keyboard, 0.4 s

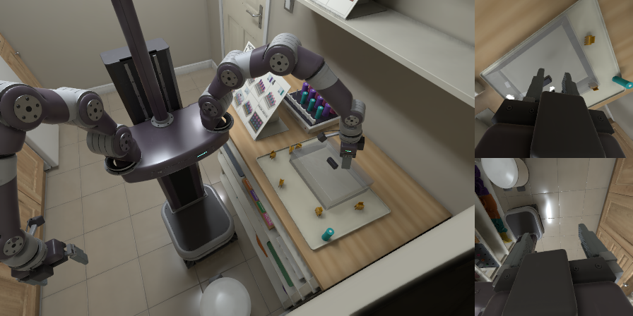R -480 698 159, 0 100 0, -86 0 -51, 94. L 398 691 526, 24 97 -7, -32 1 -95, 38. Base. Camera 840, 0 79 62, 100 0 0

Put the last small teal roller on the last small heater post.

L> a27 f1 s91 e11 l1
